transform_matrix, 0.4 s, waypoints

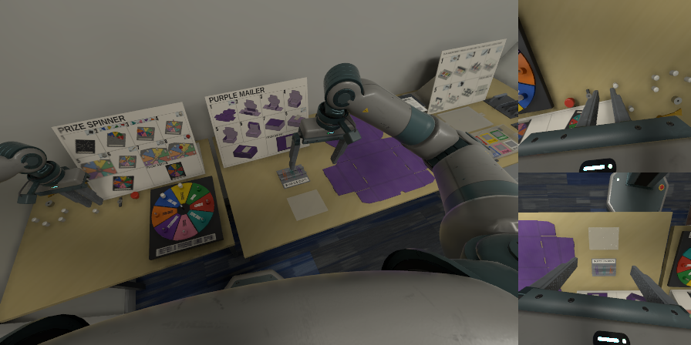R 462 -242 1019, 0 0 -100, 0 100 0, 128. L 521 525 871, 0 0 -100, -7 100 0, 27. Base. Camera 124 -10 1517, 55 -9 -83, -17 -99 0
right matrix: -1.000 0.000 -0.002 0.462 0.000 1.000 0.000 -0.242 0.002 0.000 -1.000 1.019; gripper: 0.128
left matrix: -0.998 -0.067 -0.003 0.521 -0.067 0.998 -0.004 0.525 0.003 -0.004 -1.000 0.871; gripper: 0.027
base: 0.000 0.000 0.000

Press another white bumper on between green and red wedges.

right matrix: -1.000 0.000 -0.001 0.462 0.000 1.000 0.001 -0.242 0.001 0.001 -1.000 1.019
left matrix: -0.998 -0.067 0.000 0.516 -0.067 0.998 0.002 0.559 0.000 0.002 -1.000 0.848
